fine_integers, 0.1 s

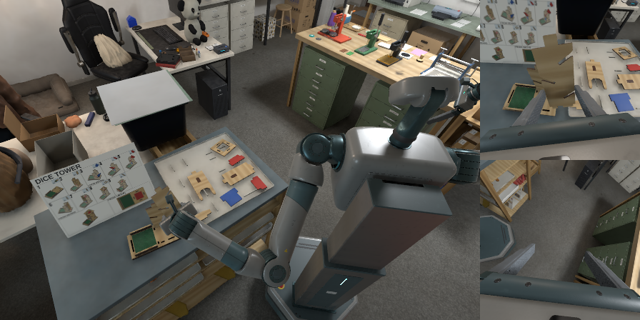R 528 -381 359, 39 33 -86, 88 -39 25, 128. L -92 745 180, 54 43 -73, 73 -67 15, 75. Base. Camera -572 422 1087, 66 8 -75, 14 -99 2
52773,-38060,35946,-24507,-17029,-8181,12800,-9234,74474,17986,-25084,-11872,-10726,7482,0,0,0

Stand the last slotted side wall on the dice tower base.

52794,-38032,35939,-24520,-17035,-8160,12800,-12818,77393,13606,-24988,-9076,-11689,6488,-6,2,-1
